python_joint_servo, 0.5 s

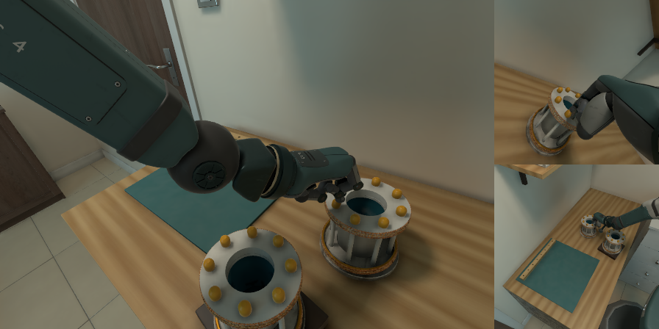R joints 19 34 111 -24 6, 664 -193 140, 37 -7 -93, 85 -38 36, 0, tips 21 44 80, 16 53 126, 6 44 74. Torso joints 620. Base. Camera 403 -362 425, 44 70 -57, 79 -61 -13
arm.servo_j([0.339, 0.600, 1.942, -0.420, 0.100])
arm.gripper.move(0.000)
arm.move_thumb(0.021, 0.044, 0.080)
arm.move_index(0.016, 0.053, 0.126)
arm.move_middle(0.006, 0.044, 0.074)
torso.move(0.620)
base.move(0.000, 0.000, 0.000)

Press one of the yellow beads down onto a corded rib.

arm.servo_j([0.339, 0.629, 1.920, -0.388, 0.100])
arm.move_thumb(0.022, 0.044, 0.080)
arm.move_index(0.017, 0.046, 0.124)
torso.move(0.619)
